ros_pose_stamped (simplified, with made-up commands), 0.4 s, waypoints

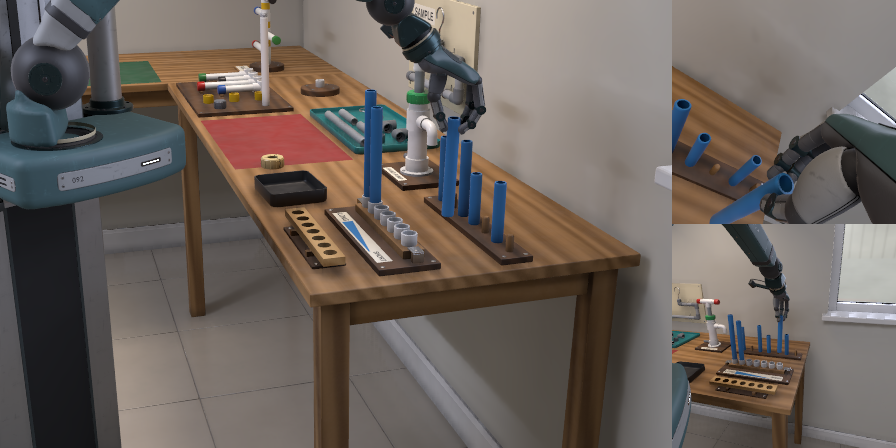R 452 507 1029, -4 4 -100, 69 72 0, 13, tips 16 32 124, 24 60 125, 6 60 125. Base. Camera 1358 -743 1408, -64 68 -34, 73 69 0
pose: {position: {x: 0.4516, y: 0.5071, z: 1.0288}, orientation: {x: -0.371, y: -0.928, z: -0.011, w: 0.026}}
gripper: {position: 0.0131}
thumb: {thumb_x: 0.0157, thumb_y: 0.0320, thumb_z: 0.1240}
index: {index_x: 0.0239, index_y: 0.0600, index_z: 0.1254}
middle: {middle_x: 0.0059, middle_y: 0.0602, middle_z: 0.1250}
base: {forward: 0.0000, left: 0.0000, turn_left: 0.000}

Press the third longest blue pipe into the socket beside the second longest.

pose: {position: {x: 0.3437, y: 0.4768, z: 1.0232}, orientation: {x: -0.419, y: -0.901, z: -0.050, w: 0.101}}
gripper: {position: 0.0000}
thumb: {thumb_x: 0.0172, thumb_y: 0.0483, thumb_z: 0.1186}
index: {index_x: 0.0220, index_y: 0.0503, index_z: 0.1222}
middle: {middle_x: 0.0055, middle_y: 0.0517, middle_z: 0.1210}
base: {forward: 0.0001, left: 0.0000, turn_left: 0.000}
